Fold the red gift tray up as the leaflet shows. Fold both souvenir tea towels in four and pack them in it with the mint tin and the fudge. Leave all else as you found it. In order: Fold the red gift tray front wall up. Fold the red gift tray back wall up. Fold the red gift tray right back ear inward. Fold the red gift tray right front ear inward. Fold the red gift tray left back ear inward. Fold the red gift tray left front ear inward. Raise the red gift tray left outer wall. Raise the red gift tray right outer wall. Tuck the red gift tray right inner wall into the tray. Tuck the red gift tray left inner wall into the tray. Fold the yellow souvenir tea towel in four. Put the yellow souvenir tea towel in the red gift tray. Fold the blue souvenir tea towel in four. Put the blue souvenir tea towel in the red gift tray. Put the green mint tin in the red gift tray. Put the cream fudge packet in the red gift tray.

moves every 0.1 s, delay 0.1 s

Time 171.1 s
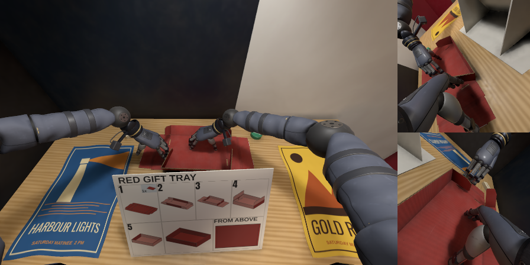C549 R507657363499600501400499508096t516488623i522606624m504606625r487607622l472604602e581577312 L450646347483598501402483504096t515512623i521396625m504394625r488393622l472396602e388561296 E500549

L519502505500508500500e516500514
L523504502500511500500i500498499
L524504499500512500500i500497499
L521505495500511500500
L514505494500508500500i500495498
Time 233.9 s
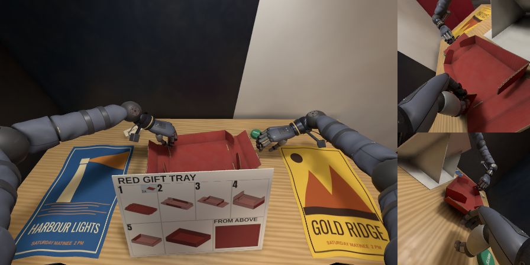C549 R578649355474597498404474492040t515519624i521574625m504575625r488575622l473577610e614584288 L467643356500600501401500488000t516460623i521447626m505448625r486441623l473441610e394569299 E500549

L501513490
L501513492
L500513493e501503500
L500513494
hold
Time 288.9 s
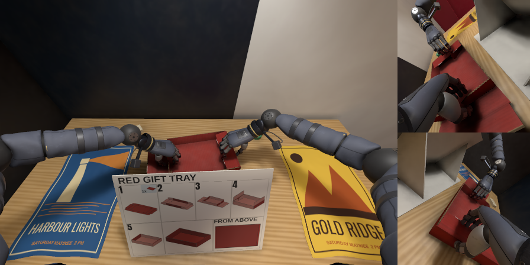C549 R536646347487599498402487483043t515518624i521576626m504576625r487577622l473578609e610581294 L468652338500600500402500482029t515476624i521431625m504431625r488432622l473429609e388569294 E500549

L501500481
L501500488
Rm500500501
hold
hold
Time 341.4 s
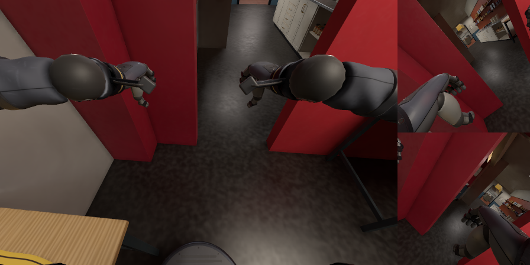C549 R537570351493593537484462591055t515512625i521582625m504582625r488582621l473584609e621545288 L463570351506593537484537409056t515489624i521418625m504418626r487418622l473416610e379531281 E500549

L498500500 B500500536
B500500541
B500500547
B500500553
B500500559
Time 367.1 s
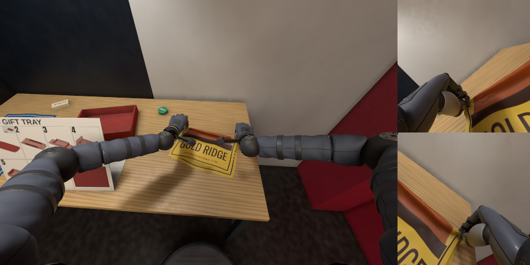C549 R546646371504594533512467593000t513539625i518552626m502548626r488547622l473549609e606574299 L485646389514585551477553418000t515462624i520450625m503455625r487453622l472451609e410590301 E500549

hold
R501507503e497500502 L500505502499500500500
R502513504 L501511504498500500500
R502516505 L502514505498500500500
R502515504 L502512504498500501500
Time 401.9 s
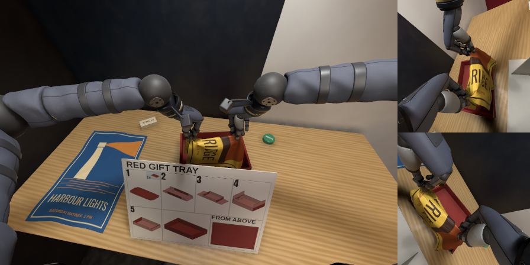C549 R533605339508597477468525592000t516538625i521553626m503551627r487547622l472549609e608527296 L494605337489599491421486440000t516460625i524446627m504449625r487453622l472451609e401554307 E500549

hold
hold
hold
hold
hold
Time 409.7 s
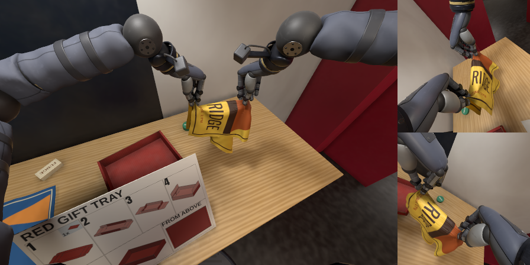C549 R536577352502600491470509595000t515538625i522553626m503551627r487547622l472549609e611519289 L496577350500600499422500438000t516459625i524446627m504449625r487453622l472451609e404544307 E500549

R495499502501499500500 L494499500500499500500 B500500487
R493499503501498500500 L491499499500498500500 B500500485
R490499503500498500500 L489499499500498500500 B500500484
R488498503500498500500 L487499499500497500500 B500500483
R486498504500497500500 L485499499500497500500 B500500481
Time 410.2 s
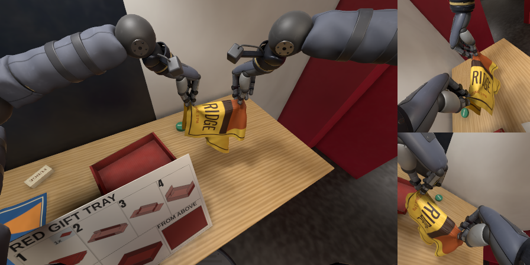C549 R531577353502600491467509594000t515538625i521553626m503551627r487547622l472549609e607519292 L492577349500600499424499435000t516459625i524446627m504449625r487453622l472451609e400544305 E500549

R485499504501496500500 L484499499501497500500 B500500479
R484499504501496500500 L483499499500497500500 B500500478
R482499503500496500500 L482499498500496500500 B500500477
R481499503500496500500e485496509 L480500497500496500500 B500500476
R480499504501496500500e484495508 L479500497500496500500 B500500476
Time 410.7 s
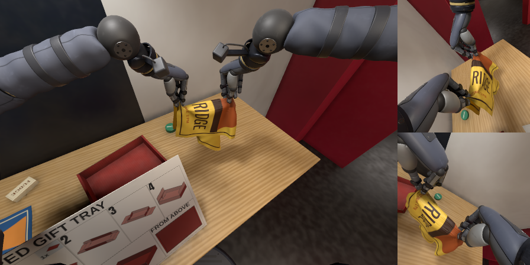C549 R522577355503600491460510591000t515538625i521553626m503551627r487547622l472549609e601518297 L483577348500600500428500430000t516459625i524446627m504449625r487453622l472451609e393545300 E500549

R478498504501496500500 L478499497500496500500 B500500477
R478498503500496500500 L478499496500495500500 B500500477
R478499502500495500500 L478499496500495500500 B500500477
R479499502501495500500 L479499496500495500500e485498485 B500500477
R479499502501496501500 L480499495500496500500e486497485 B500500479
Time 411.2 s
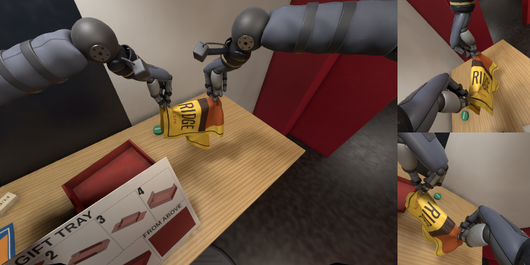C549 R512577356504600491454510588000t515538625i521553626m503551627r487547622l472549609e593517302 L473576347500600500434500425000t516459625i524446627m504449625r487453622l472451609e386546294 E500549

R479499502500496501500 L480499494500496500500 B500500480
R480499501500496500500 L480500494500496500500 B500500482
R481499501501496500500 L481500495500496501500 B500500483
R482498501501496500500 L483499496500496501500 B500500485
R485498500500497500500 L485499496500497500500 B500500487
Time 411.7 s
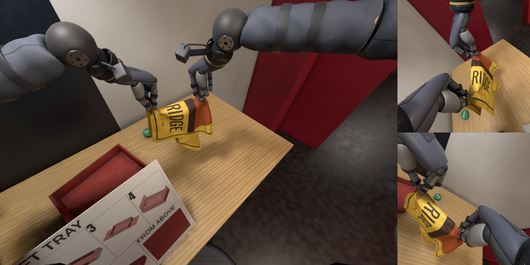C549 R500577357504600492446509584000t515538625i521553626m503551627r487547622l472549609e584518306 L462577344500600500441500420000t516459625i524446627m504449625r487453622l472451609e379546286 E500549

R487499500500497500500 L486499495500497500500 B500500489
R488499500500497500500 L488499495 B500500492
R489499500e491498502 L489499497500498500500 B500500494
R491499500501499500500e492497501 L491499498500498500500
R494499500501499500500e495498500 L493499497 B500500498
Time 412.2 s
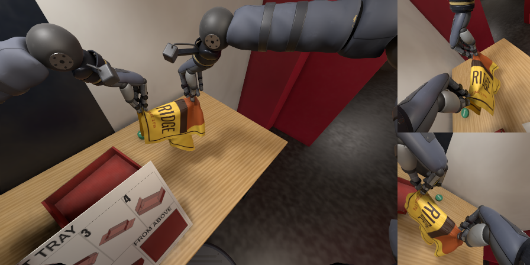C549 R494577356505600492443509582000t515538625i521553626m503551627r487547622l472549609e580518308 L457577342500600500444500417000t516459625i524446627m504449625r487453622l472451609e376547282 E500549

R496499500500499500500 L495499497500499500500
R497498501500499500500 L496499498
R498499501
hold
L499499500
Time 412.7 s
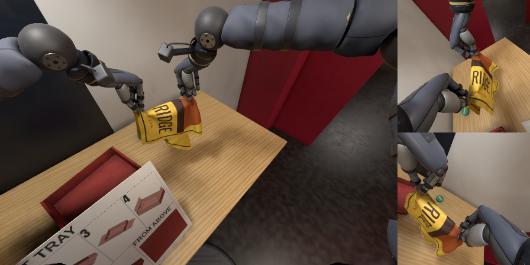C549 R492577356505600492442509581000t515538625i521553626m503551627r487547622l472549609e578518308 L455577341500600500445500416000t516459625i524446627m504449625r487453622l472451609e375547280 E500549

hold
R500498500 L499499499
hold
hold
R491507504499499499500 L491506503
R482514508498499498500 L482513507
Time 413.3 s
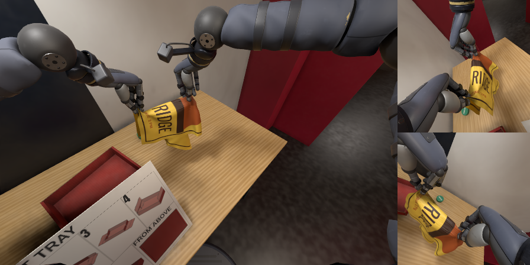C549 R492577356505600492442509581000t515538625i521553626m503551627r487547622l472549609e578518308 L455577341500600500445500416000t516459625i524446627m504449625r487453622l472451609e375547280 E500549

R477517511497499497500 L476516509500499500500
R477516511497498497500 L475515510
R478516511497498498500 L477515509
R479516510498498498500 L478515508
R480516510498499498500 L478515508
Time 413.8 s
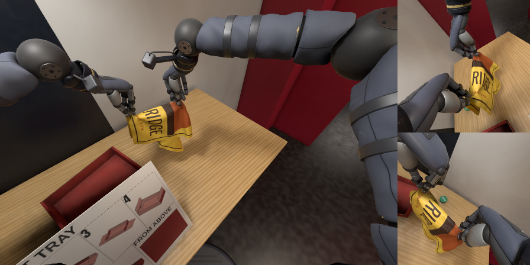C549 R480586361510598486440517578000t515538625i521553626m503551627r487547622l472549609e561526314 L443585346500600499446500416000t516459625i524446627m504449625r487453622l472451609e371551273 E500549

R482516511498499497500 L480515509
R495516511498499497500e483511503 L493514509
R511516510498499498500e500508502 L510513508
R521516510498499498500 L520512508
R524516510498500498500 L522512509
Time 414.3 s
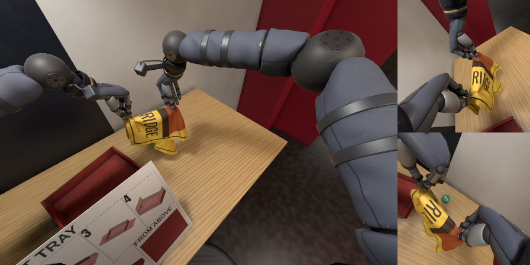C549 R477594366515597482439523576000t515538625i521553626m503551627r487547622l472549609e555532316 L440592350500600499446500416000t516459625i524446627m504449625r487453622l472451609e372553273 E500549

R523515510498500498500 L521512509501499500500
R520516510498499498500 L519513508e510502516
R520516510498499498500 L518513508e510500516
R521516509498499497500 L519513509e511502516
R522516510497500497500 L521512509
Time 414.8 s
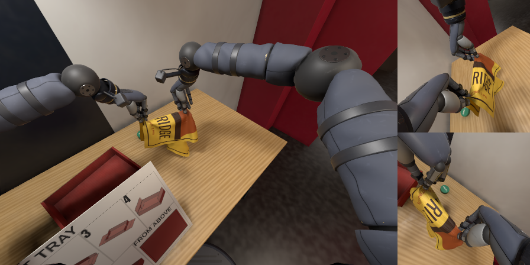C549 R487603370518596478439528574000t515538625i521553626m503551627r487547622l472549609e559538317 L451599355500600500447500415000t516459625i524446627m504449625r487453622l472451609e376555282 E500549

R522515510498500498500 L521512508
R521517509498499498500 L520513508
R521517510498499498500 L519513509
R521516510498500497500 L519513509
R520515509498500497500 L519511508
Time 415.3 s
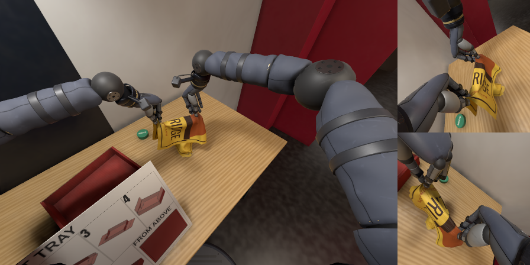C549 R499613375522594473439535571000t515538625i521553626m503551627r487547622l472549609e561546318 L462607360500600500447500416000t516459625i524446627m504449625r487453622l472451609e385559293 E500549

R513509506 L512507504
hold
L499499500
hold
R501499501500500500500
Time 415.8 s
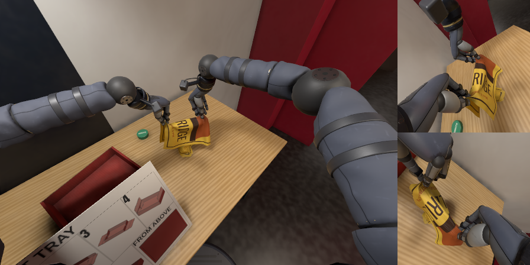C549 R503616377524593471440537571000t515538625i521553626m503551627r487547622l472549609e562547318 L467610361500600500447500415000t516459625i524446627m504449625r487453622l472451609e387560295 E500549

hold
hold
hold
hold
hold
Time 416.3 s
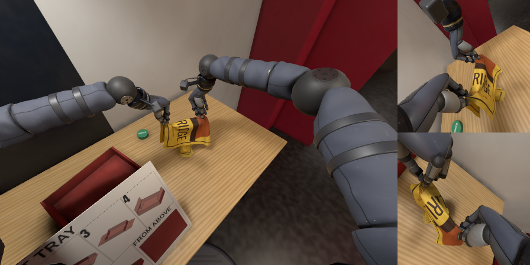C549 R503616377524593471440537571000t515538625i521553626m503551627r487547622l472549609e562547318 L467610361500600500447500415000t516459625i524446627m504449625r487453622l472451609e387560295 E500549

hold
hold
hold
hold
hold
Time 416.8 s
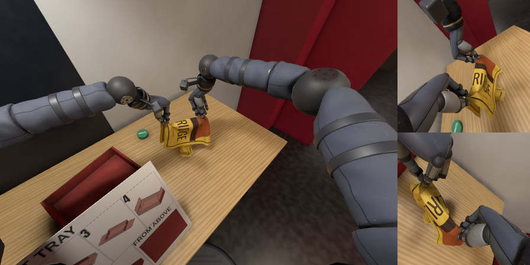C549 R503616377524593471440537571000t515538625i521553626m503551627r487547622l472549609e562548318 L467610361500600500447500415000t516459625i524446627m504449625r487453622l472451609e387560295 E500549

R509505495501500500500e512497499 L507502495
R517512490502500501500e525495497 L516505490
R521515487503500502500 L521507487
R521515487503500502500 L521507486
R520515486503500502500 L519507486
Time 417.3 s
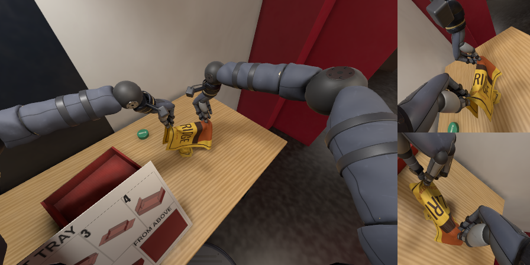C549 R509622372522594474439534572000t515538625i521553626m503551627r487547622l472549609e573547317 L473613357500600500447500415000t516459625i524446627m504449625r487453622l472451609e390562297 E500549

R519515488503500502500 L518507489
R519513495504501503500 L518508496
R520512502505501505500 L519508503
R521512506506501505500 L519508507
R521512508506502505500 L519509508e517501512
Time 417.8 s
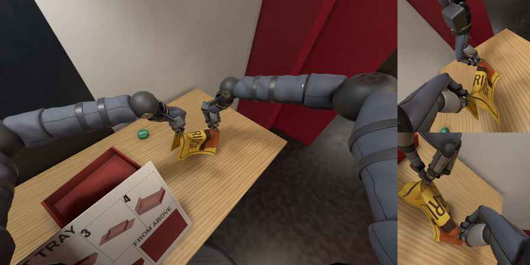C549 R519629370516597481438525574000t515538625i521553626m503551627r487547622l472549609e586549313 L483617355500600500447500415000t516459625i524446627m504449625r487453622l472451609e397566303 E500549

R520511507506502505500 L518509508e517502511
R520511507506501505500 L518508508
R521511508506501504500e516507493 L520507509
R523512509506501504500e515505493 L522507510
R524512509506501504500e516509491 L522507510
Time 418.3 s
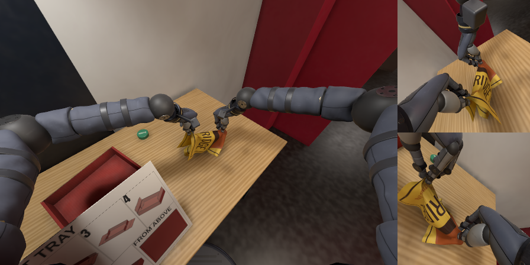C549 R528634373508599490438513578000t515539625i521553626m503551627r487547622l472549609e594553310 L493622359500600500447500415000t516459625i524446627m504449625r487453622l472451609e405568307 E500549

R524511509505501504500e516511491 L522507510
R524511509505501503500 L523506510
R522511508505501503500 L521506509
R514506506 L513503506
hold
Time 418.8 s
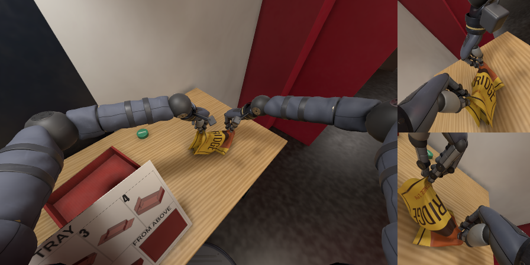C549 R539640378501600499439501579000t515539625i521553626m503552627r487547622l472549609e601557306 L505625364500600500447500415000t516459625i524446627m504449625r487453622l472451609e417570312 E500549

R501500501501500500500
L499498500
hold
hold
hold
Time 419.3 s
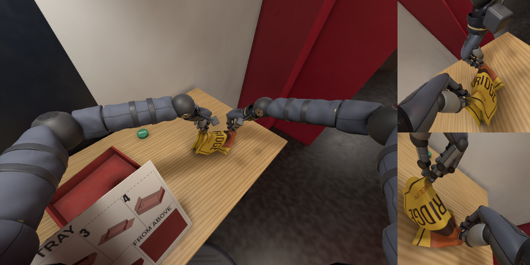C549 R541640378500600500439500579000t515539625i521553626m503552627r487547622l472549609e603558305 L506626364500600500447500415000t516459625i524446627m504449625r487453622l472451609e418570313 E500549

L499498500
hold
R500501501t503525489i498487494m501494495r500505500l499504501 L498496500
R501505501t501502497i500506500m501510499r499517501l497516502 L498493501
R501507501t500481499i500519500m501522499r499527501l499529500 L497491501
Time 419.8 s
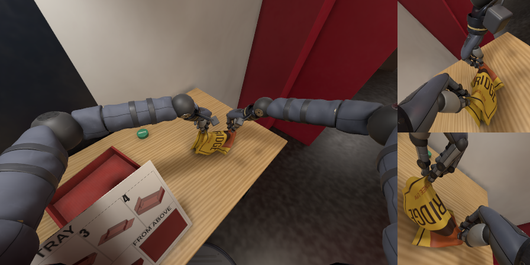C549 R540641378500600500439500579000t515539625i521554626m503552627r487548622l472550610e602558305 L506625364500600500447500415000t516459625i524446627m504449625r487453622l472451609e418570313 E500549

R501508501t499473500i500520500m501525500r499527500l501527499 L496490500
R500508500t498470500i500521498m501519499r501516499 L496490500
R499507500t499486500i500512499m500510499r501509499l502508499 L497491500e497492500
R501496500t500496500i500505499m500503499 L496491500
R503482500t500501500 L494490500
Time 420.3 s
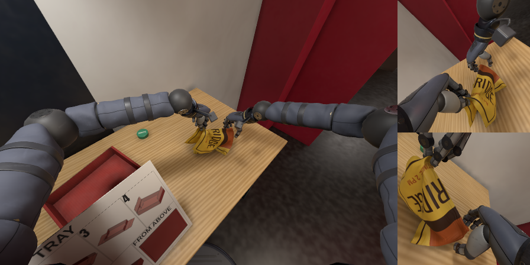C549 R541645379500600500439500579052t515512624i521579625m504579625r487579622l472581610e602560305 L504621364500600500447500415000t516459625i524446627m504449625r487453622l472451609e416567312 E500549

R505474500t500502500 L492490499
R505472500 L491490499
R506473500 L491490500
R505473500e507485496 L492490500
R504481500 L495493500
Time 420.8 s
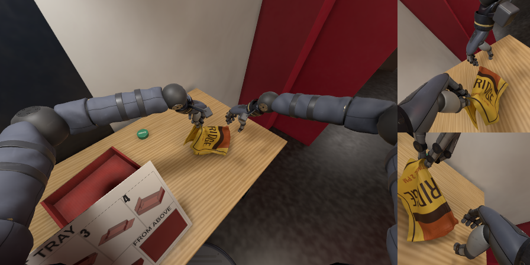C549 R543633379500600500439500579051t515514624i521579625m504580625r487580622l473582610e606555303 L500616364500600500447500415000t516459625i524446627m504449625r487453622l472451609e413565311 E500549

R501492500
hold
L500500500
hold
hold
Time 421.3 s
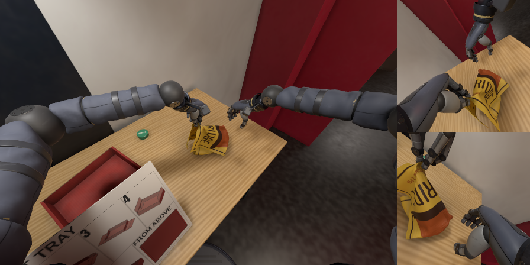C549 R544629379500600500439500579051t515514624i521579625m504580625r487580622l473582610e607552302 L499615364500600500447500415000t516459625i524446627m504449625r487453622l472451609e411564311 E500549

R498496496500503500500 L490500500500499500500
R497493492500505500500 L480501502
R497491491500506500500 L475502502500498500500
R497491491500506500500 L475502502500497500500
R497491491500506500500 L476502502
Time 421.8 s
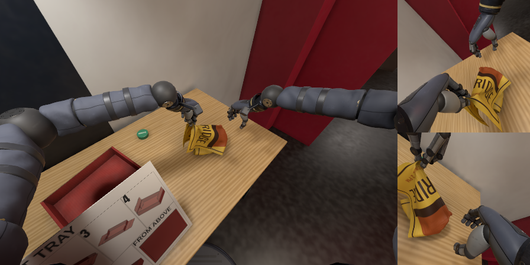C549 R543626376500600500444500583051t515514624i521579625m504580625r487580622l473582610e608550301 L492615365500600500448500415000t516459625i524446627m504449625r487453622l472451609e406565308 E500549

R498491492500506500500 L477503503500498500500
R498491492500506500500e502490498 L483509507501498499500e490501494
R497491492500506500500 L490516512502498499500
R497491491500506500500 L493519515503498498500
R498492491499506500500 L495520516504499498500
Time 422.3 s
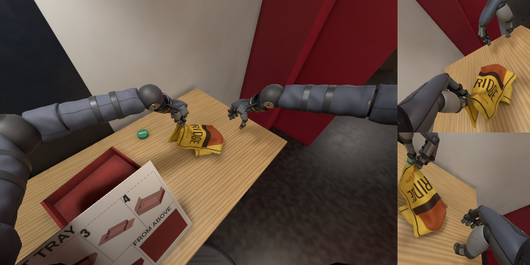C549 R542621372500600500454499589051t515514624i521579625m504580625r487580622l473582610e609545300 L482619368501600502452502412000t516459625i524446627m504449625r487453622l472451609e400566305 E500549

R498492492499506500500 L494519516504499498500
R496492492500506500500 L494519516504498498500
R494495493500507500500 L493519517504498498500
R493499493500508500500 L493519518504498498500
R492502494500508500500 L492519519504498499500
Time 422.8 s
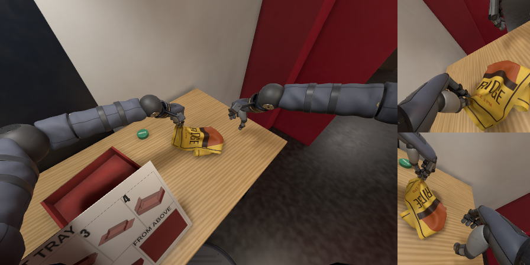C549 R540617368500600500465500594051t515514624i521579625m504580625r487580622l473582610e610543299 L479630377505600508454510412000t516459625i524446627m504449625r487453622l472451609e401573304 E500549

R492503495500507499500 L493519520504499499500
R492502494500507499500 L493519520503499498500
R492502494500508500500 L492519519503498498500
R491502494500508500500e492499506 L492517518504498498500
R491502494500507500500e492498506 L492515517504498498500
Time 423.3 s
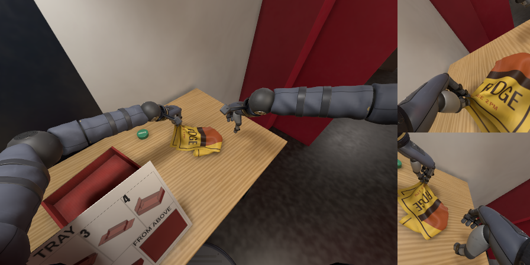C549 R536619365500600500479500598051t515514624i521579625m504580625r487580622l473582610e607544301 L475640388507599514457516411000t516459625i524446627m504449625r487453622l472451609e405579304 E500549

R492501495500507500500 L492515517504498499500
R492502494500508500500 L493515517504499499500
R492502494500508500500 L493516516504499498500
R493502495500507500500 L493514515504498498500
R496501497500504500500 L495508509
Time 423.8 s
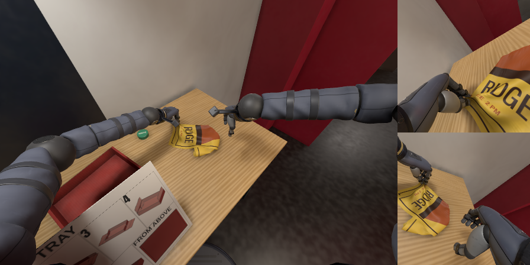C549 R531620361500600500494500600051t515514624i521579625m504580625r487580622l473582610e603545304 L471649398510597521460523411000t516459625i524446627m504449625r487453622l472451609e410584305 E500549

L499502503
hold
hold
hold
L499500500
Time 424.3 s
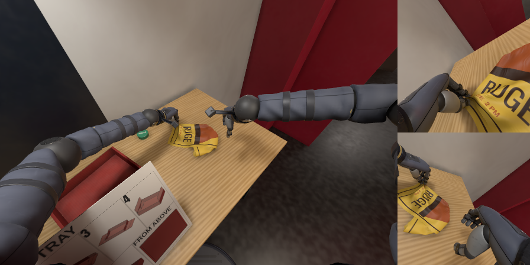C549 R530620361500600500497500600051t515514624i521579625m504580625r487580622l473582610e602545305 L470651400510597524462526411000t516459625i524446627m504449625r487453622l472451609e412585305 E500549

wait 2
L500500500
Rt500501500m500499500r500499500
R498500501t500505500i500495500m500495500r500495500l500496500 Lt502475488i496516493m500504497r500497500l499497501
R496501502500501500500 L500499500t500494496i498500498m500493500r499489501l498490502
R495501502t500501500i500499500m500499500l500496500 Lt499515499i498484500m500485500r499478502l499479501
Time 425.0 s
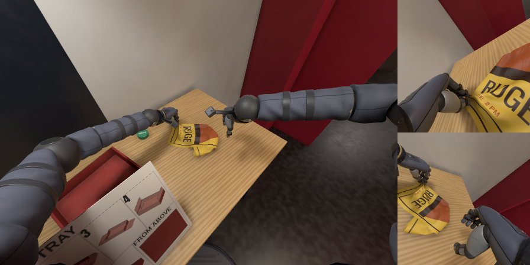C549 R530620361500600500497500600048t515515624i521579625m504578625r487579622l473581610e601545305 L470651400510597523462526411000t516459625i524446627m504449625r488452622l472450609e412585305 E500549

R495501502t501508499i500496499m500498499 L500498500t500522500i499481499m500482500r500479500l501477500
R495501503t500499500i501500500m499500500 Lt500525500i498480498m500485500r501486499l502484499
R495502503500501500500t501508499i500495500m500497500 Lt500514500i499490499m500489500r501492498
R494502503t501514497i500492499m500495499 L500499500t500504500i500497500r500495499l501496499
R495501503t500499500i500500501m500499500 L500498500m500497500
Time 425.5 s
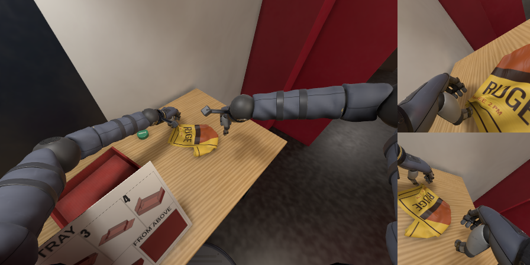C549 R527621362500600500499500600037t515522624i521573625m504574625r487575622l473577610e598546308 L470651400510597524462526411041t515482624i521425625m504427625r488428622l472425610e412585305 E500549

R491503503500501500500t499494501i500503500 L497488501500501500500i500501500r500498500e494489502
R484506504t499490502i500505501 L491474504500503500500e488478503
R480508506500501500500 L488463506500504500500e486472504
R479509506500502500500e478504510 L487461506500504500500e487473503
R479510506m500501500e477505510 L488461506500504500500e489475502
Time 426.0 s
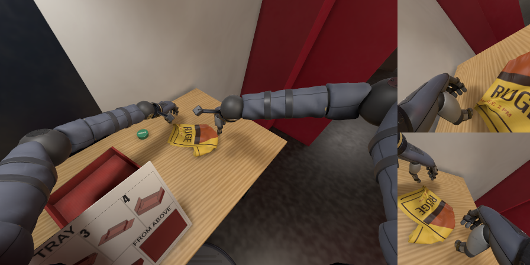C549 R521623365500600500500500600039t515520624i521574625m504574625r487575622l473577610e592548311 L467641402511597523459526413040t515481624i521426625m504425625r487425621l473423609e408577306 E500549

R480510506500501500500e477506509 L488461506500504500500
R476511507501502500500 L487462504
R470514508 L487464500
R466516508500501500500 L486465498
R466517508500502500500 L486466497e488482495
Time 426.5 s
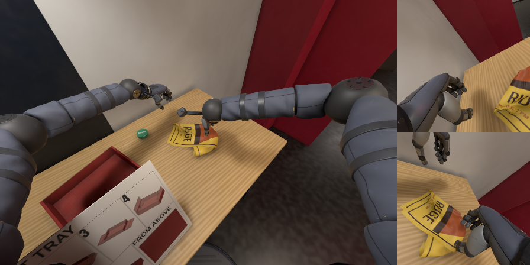C549 R507629369500600500503500600040t515519624i521574626m504575625r487575622l473577610e578552316 L460619404512597523454526415040t515481624i521426625m504425625r488425621l473423609e401565306 E500549

R466517508 L486465497e488482494
R466517508501501500500 L487465496e488484493
R468518507500501500500 L490474496e492489496
R471517507500502500500 L494486497
R473516507501502501500 L497495498
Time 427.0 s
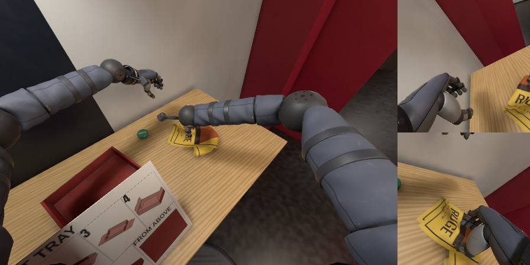C549 R489639373500600499506500600040t515519624i521574626m504575625r487575622l473577610e557561318 L453603402512597523454526415040t515481624i521426625m504425625r488425621l473423609e395558302 E500549

R473517507e472528493 L498496498
R474517507501501500500e470534490 L498496497
R475517506500502500500e467532487 L498496497
R481512504e474522489 L498496498
R491506502
